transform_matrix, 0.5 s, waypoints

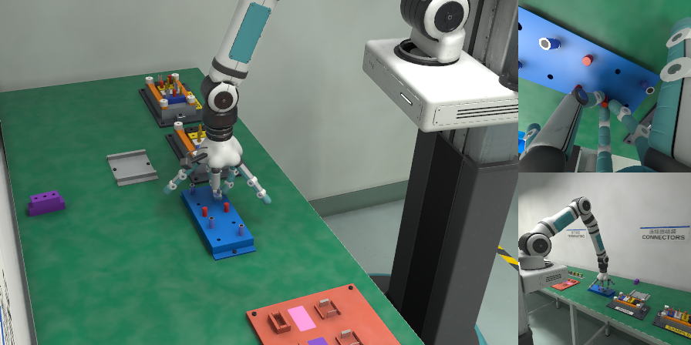R 539 17 47, 0 0 -100, -37 -93 0, 12, tips 0 -13 147, 113 -36 129, 8 11 147, -8 11 147, -113 -36 129. Base. Camera 797 1233 884, -23 -81 -53, -97 26 3
matrix: 0.928 -0.373 -0.003 0.539 -0.373 -0.928 0.000 0.017 -0.003 0.001 -1.000 0.047; gripper: 0.012; thumb: 0.000 -0.013 0.147; index: 0.113 -0.036 0.129; middle: 0.008 0.011 0.147; ring: -0.008 0.011 0.147; little: -0.113 -0.036 0.129
base: 0.000 0.000 0.000

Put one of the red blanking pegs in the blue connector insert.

gripper: 0.000; thumb: 0.000 0.008 0.134; index: 0.108 -0.035 0.133; middle: -0.003 -0.005 0.136; ring: 0.003 -0.005 0.136; little: -0.108 -0.035 0.134
